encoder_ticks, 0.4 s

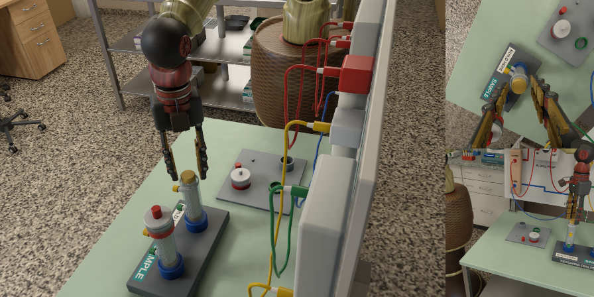R joints 40 47 12 53 0 67 -40, 630 -508 210, 1 -1 -100, 0 100 -1, 45. Torso joints 280. Base. Camera 1240 -523 734, -77 12 -62, 21 97 -8
2507,2584,2186,2653,2049,2806,1588,45,280,0,0,2048

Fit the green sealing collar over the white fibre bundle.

2486,2483,2220,2751,2049,2775,1609,58,280,0,0,2048
